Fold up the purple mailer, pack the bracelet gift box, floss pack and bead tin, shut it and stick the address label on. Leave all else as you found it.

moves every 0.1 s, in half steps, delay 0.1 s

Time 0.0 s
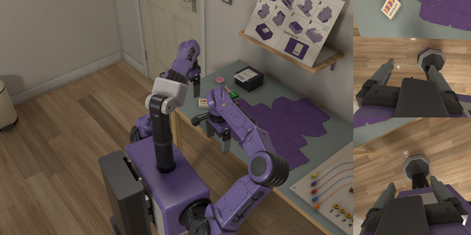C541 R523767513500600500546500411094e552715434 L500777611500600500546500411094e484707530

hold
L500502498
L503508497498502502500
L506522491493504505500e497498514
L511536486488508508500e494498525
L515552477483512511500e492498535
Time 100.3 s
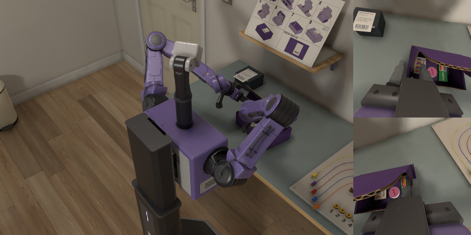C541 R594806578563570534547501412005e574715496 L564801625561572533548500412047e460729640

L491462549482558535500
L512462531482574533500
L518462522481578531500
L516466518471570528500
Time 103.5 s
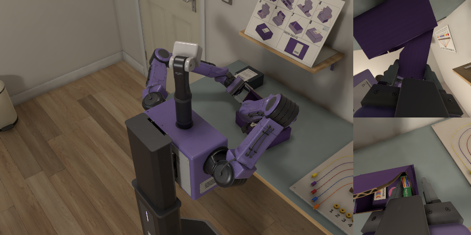C541 R594806579563570534547501412050e574715496 L573804622560520423571441539065e465759652

R487480485500498502500
R479462467497496503500
R495450439489494514500e510492402
R519448424479488522500e531514372
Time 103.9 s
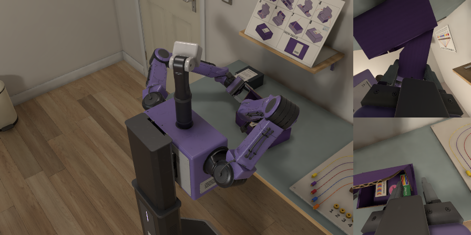C541 R592802575562571534548500412050e573713492 L573804622560520422571441539065e465759652

R527440443466470525500e543534380
R522430476456450523500e540538423
R513420505451438520500e533532470
R508416518451432518500e527522508
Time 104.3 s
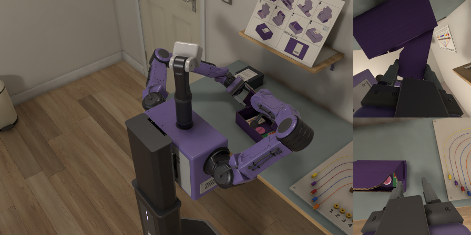C541 R596790566544585528566490426050e579717472 L573804622560520423571441540064e465759653

R504420528453430516500e520514537 Le496504501
R500428537456428515500e515508563
R491446559461426512500e511510590
R481462584467424511500e506514612
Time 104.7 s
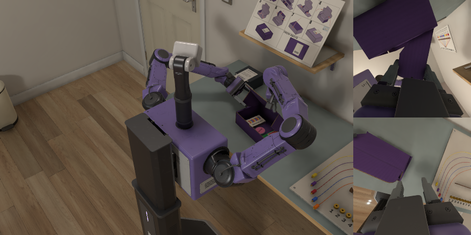C541 R596776571525595517592482466050e583720476 L573804622560520423571441539064e464760653

R474480607473420510500e502524630
R469490620477420509500e492534639
R465498621480422508500e481544643
R463506613482428506500
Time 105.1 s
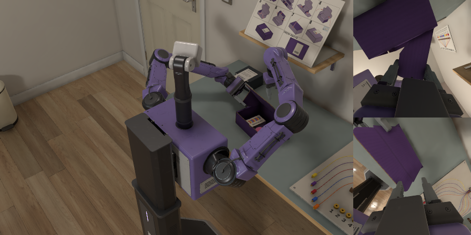C541 R592772590512599508597487518050e583724499 L573804622560520423571441539064e464760653

R461526575489448504500
R462546534496470501500
R467546501501488496500
R472534488504496493500
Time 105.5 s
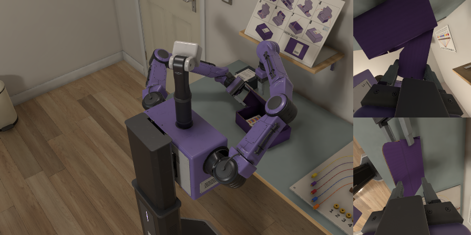C541 R584777602508600504588492547050e579731517 L573805623560520423571441539064e464760653

R474526486510500484500
R476530487513500476500e510484465
R478536487520500466500e506482464
R484540490524500458500e498478471
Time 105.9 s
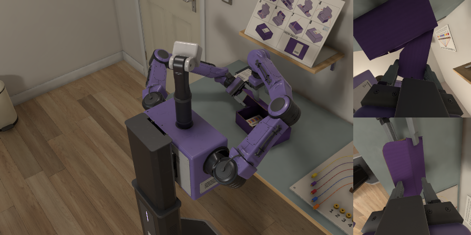C541 R580782600519598510586478547049e581729512 L573805622560520423570440539064e464760653

R491542494525500454500e490476479
R498544500524500456500
R506548501518500467500
R509548504 L500500500
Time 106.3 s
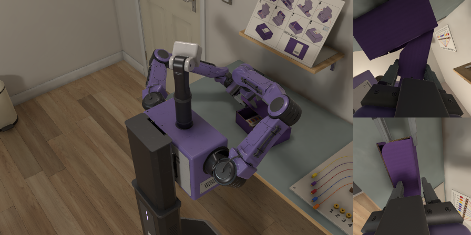C541 R578789600545586525576449541049e580725508 L573805622560520423570440539064e464760653

R517548508494500509500
R522546511480500533500
R528538514473500549500e539566525
R526532512472500553500e534568530
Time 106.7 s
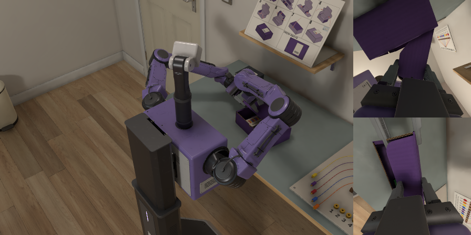C541 R581797601538590521579457543050e581727510 L573805622560520423570441539064e464760653

R519524508479500538500
hold
R504506501
hold
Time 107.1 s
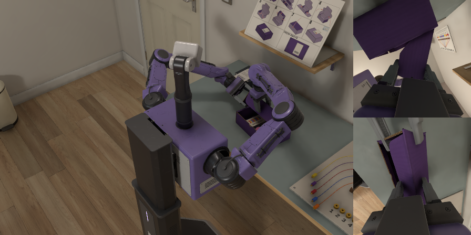C541 R584800602518598510586480547051e585736514 L573805623560520423570441540064e464760653

hold
L500500500500502500518
hold
hold
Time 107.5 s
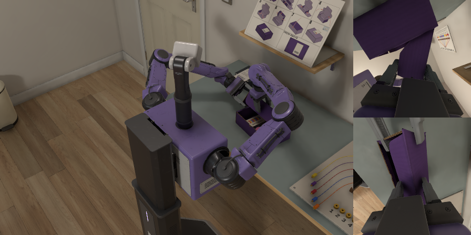C541 R584800602518598510586480547050e585736514 L573805622560520423570441539082e464760653

hold
L497500503
L479492530
L456484560
R502504500500500500500 L439480581
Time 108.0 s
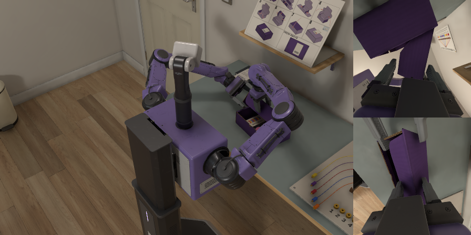C541 R583800602518598510586479547050e585736514 L572804624560520422571441539082e463760653

R502506500500500498500 L437478582
R492518498510500484500 L456486558
R483532494517500469500 L479494528
R477542491524500458500e483470492 L497498505500500500500
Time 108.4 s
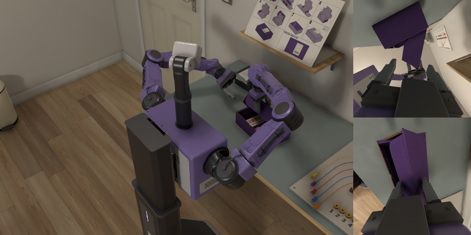C541 R583801602521597512585476547050e585736514 L561801638560520423571441539082e455760653

R476548489524500456500e477470503
R478550489524500456500e468472515
R482550490523500460500e459476528
R489534493516500473500e468486524
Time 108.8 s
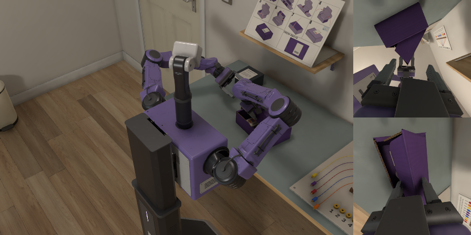C541 R579809600546585526575448541051e581730514 L561800638560521423571441539082e455760653

R495518497507500487500
L500500500
hold
hold
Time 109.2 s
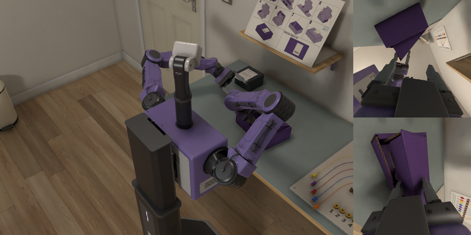C541 R578813600556577531567436537051e577728517 L561800638560520423571441539082e454760653

R495506497490500516507
R491510496481500531500
R487512495476500544500e540536486
R487512495475500548500e541542491
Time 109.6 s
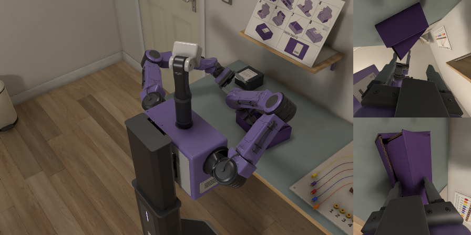C541 R576814599550583527572444540059e579730516 L561800638560520423571441539082e454760653

R487514495475500548500e538546496
R489516495476500544500e530546503
R493518496479498538500
R495516497482498533500
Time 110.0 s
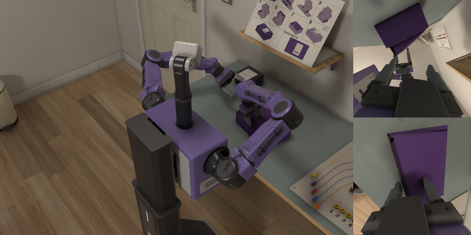C541 R574816598524596513584473546058e585737515 L561801638560521423571441539082e454760653

R498514498486500528500
R498514500487500524500
R500514500487500522500
R500512500490500518500
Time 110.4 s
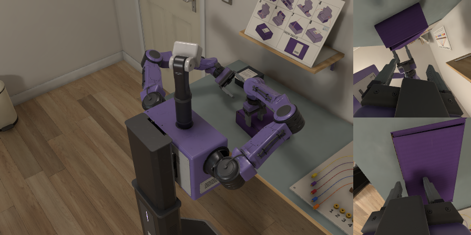C541 R573818598506600503587493548058e588743516 L561800638560520423571441539082e454760653

R500510500493500513500
R500500500
R503470497
R512440490e500476482
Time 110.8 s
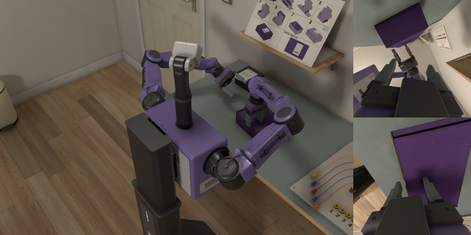C541 R573819598497600498587504548058e588746518 L561801638560520423571441539082e454760653

R540430468e514472456
R568446441500500498500e528480430
R591466424e536488414
R601480416501500496500e537498408
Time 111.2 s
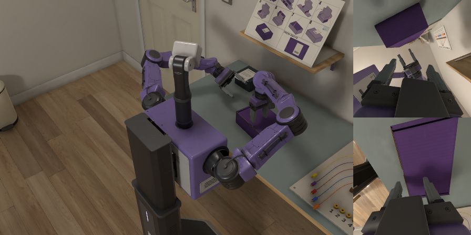C541 R579809593497600499587503548058e590742511 L561800638560520423571441539082e454760653

R603486414e533504409
R601490414501500496500e526506410
R593492420e520508420
R581492432e514510436
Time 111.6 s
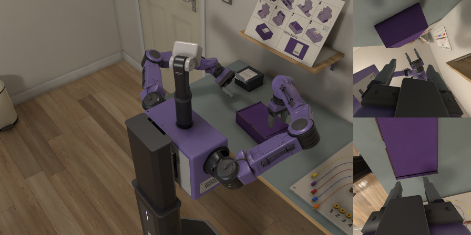C541 R598806578499600500587501548058e596742494 L561801638560520423571441539082e454760653

R550494458
R523498480
hold
hold
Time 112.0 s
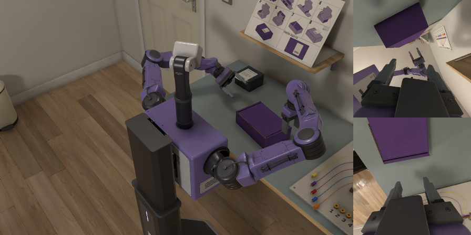C541 R608805568499600500587501548058e598743485 L561801638560521423571441539082e454760653

hold
L500508518513482499460
L500516539527464498460
L497524559540448497464
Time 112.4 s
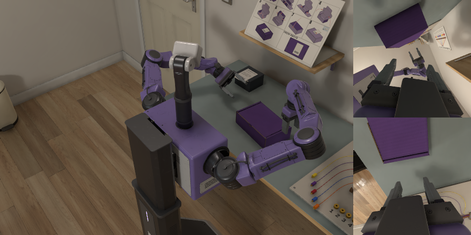C541 R608805568499600500588501548058e598743485 L561801639562522425569440540068e453760652

L495526569546440496500
L494526574550436495500
L493526576550436495500
L492522574548438494500
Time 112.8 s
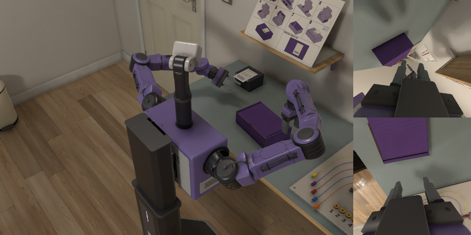C541 R608805568499600500588501548058e598743485 L560806651584536459553427544032e438762649

L494518566544442493500
L494514562543444493500
L489512567543442493500e559362491
L483514576546438494500e603346488
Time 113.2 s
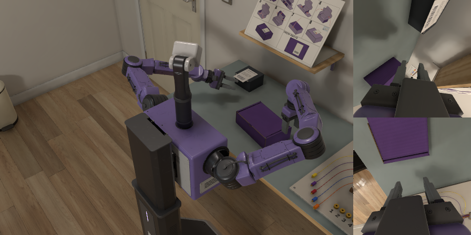C541 R608805568500600500588501548058e598743485 L559810663592538503534414537032e431761646

L478516581550436495500e629376490
L487526579546440496500e635436501
L508540574535454498500e628492514
R500500502 L522544556521470498500
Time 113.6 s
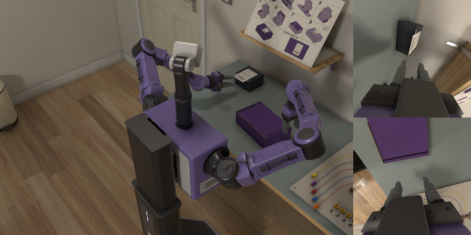C541 R608805568500600500588501548058e598743485 L557812677584526547519404520032e450739645

L520532531
hold
hold
hold
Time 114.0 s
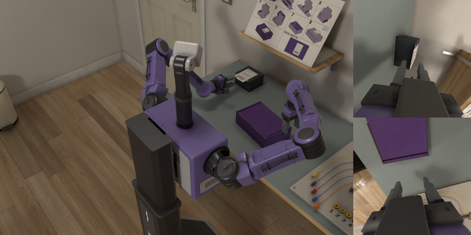C541 R609805569499600500588501548058e598743485 L560818685578521560516402513032e463742647

hold
hold
L519504515
L537504529
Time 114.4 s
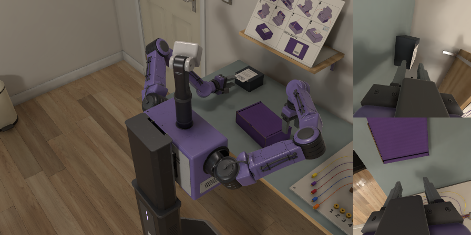C541 R608805569499600500588501548058e598743485 L560818685577521560516402513032e463742647

L548506535502502500500
L544506532
L528502521
hold
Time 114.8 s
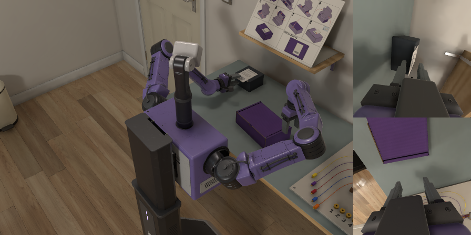C541 R608805569499600500588501548058e598743485 L567819690578520559516402512032e469745648

hold
hold
hold
L500502500500500502468
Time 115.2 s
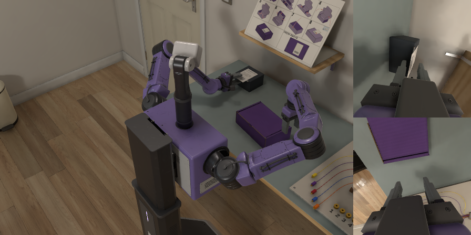C541 R608805568500600500588501548058e598743485 L568819691578520559516402512032e471745648

hold
hold
hold
hold
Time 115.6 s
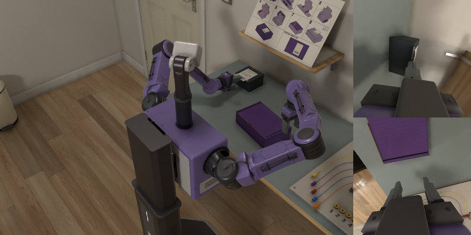C541 R608805568499600500588501548058e598743485 L568819691578521559517402512000e471745648

hold
L498498500
L493472496
L490440490
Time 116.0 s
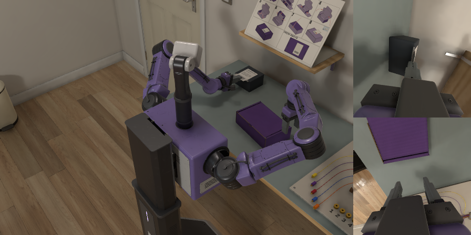C541 R608805568499600500588501548058e598743485 L568818691578521559517402512000e471745648

L488418469
L492420445
L503446413500504500500
L515474388500506500500
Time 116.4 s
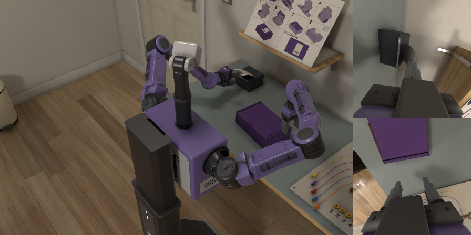C541 R608804568500600500588501548058e598743485 L566805685578521559517402512000e465736644

L520492371500506500500
L520498365500506498500
L520500363500506500500
L520502363500506500500
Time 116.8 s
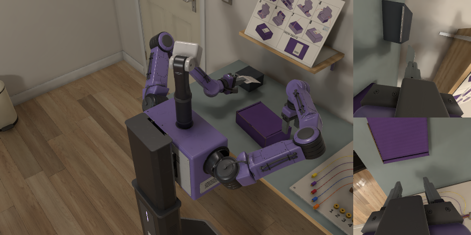C541 R608805568499600500588501548058e598743485 L570803661580521556517402512000e469729639

L520502365500506500500
L520502365500508500500
L520500365500508500500
L520500363500508500500
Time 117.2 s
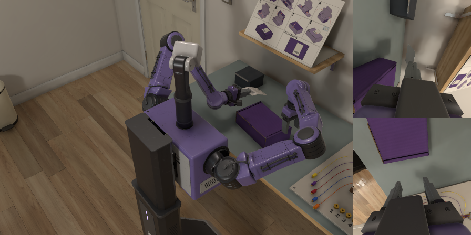C541 R608805568499600500588501548058e598743485 L573803636583521552518402511000e482725633

L518500365500506500500
L519500367500506500500
L517500379500506500500
L515500395500506500500
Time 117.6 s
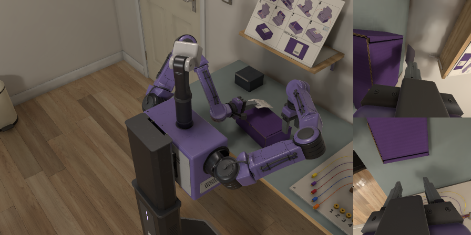C541 R608805568499600500588501548058e598743485 L577803612584521549518402511000e496724623

L508500434
L505500470
hold
hold
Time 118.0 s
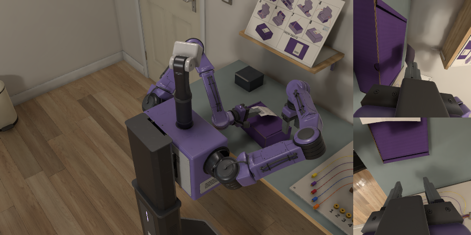C541 R608805568499600500588501548058e598743485 L578803601585521548519402510000e504724615

hold
R487506538500500500460 L498514500
R474512578500500500460 L498530500
R459518618500500500460e479510614 L496546499
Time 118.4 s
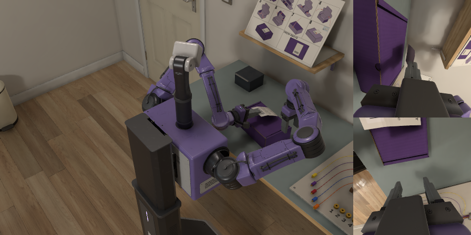C541 R607805572499600500588501548044e598743487 L578805600585521547519402510000e504724615

R456520636500500498487e469520628 L496550501
R452522641e456528636 L494544499
R454528635e446538633 L495532497
R457546609 L497518497
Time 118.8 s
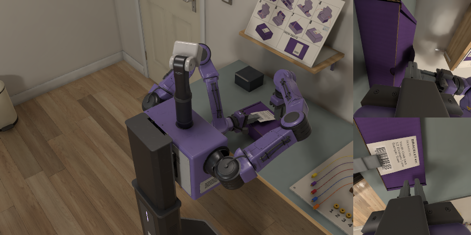C541 R600809596500600499588501548015e593746510 L577813600585521547519402510000e510729613

R466560580 L498508500
R482556545
R494540519
R499522504
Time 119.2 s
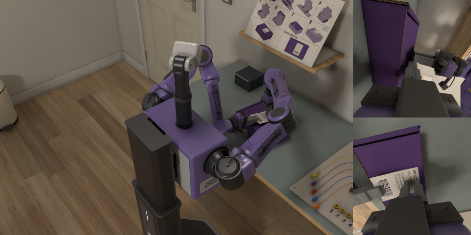C541 R594819609500600499588501548015e585754526 L577815600585521547519402510000e512730612

hold
hold
hold
L498500498500502500513
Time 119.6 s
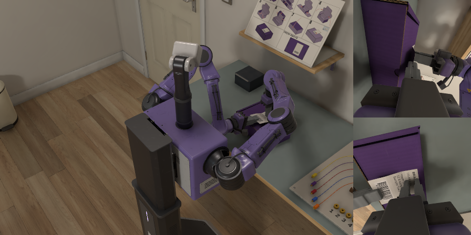C541 R594819609500600500588500548015e585754527 L577815600585521548519402510000e512730612

hold
hold
hold
L498500500
L481496492
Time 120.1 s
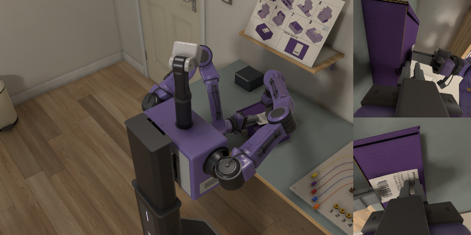C541 R594819609501600500588499548015e585754527 L577815600586521547519402510013e512730612

R500506500 L464490488499498504500
R498494498 L459474507490498518500
R493480494 L467456536482498535500
R474468486 L474442560473498547500
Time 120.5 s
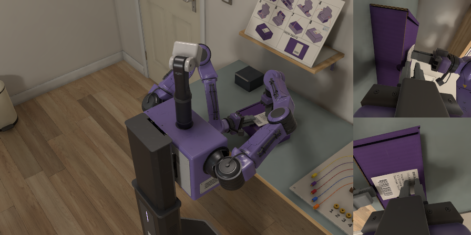C541 R594819609500600500588500548015e585754527 L572813599585525547522403511013e509727613

R450464477 L478440563471500549500
R438482466e513470468 L487456540478502534500
R442506465 L497476516e440498521
R462524475 Le485496503
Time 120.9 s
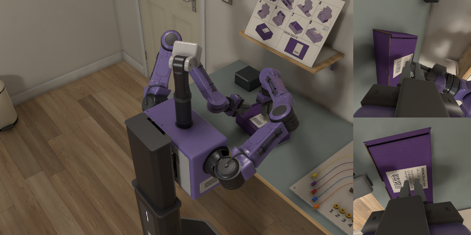C541 R587814606501600500588499548015e586748522 L568803609573554541547416526013e479724632

R482530488
R493528496 L500500500498500500500
R496522499 L498500502
R498514500
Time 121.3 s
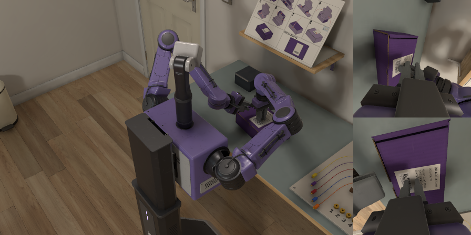C541 R582819603500600500588500548015e588748520 L568802609572556540549417527013e477723633

R500504498
R500486498
R500468498
R500466500
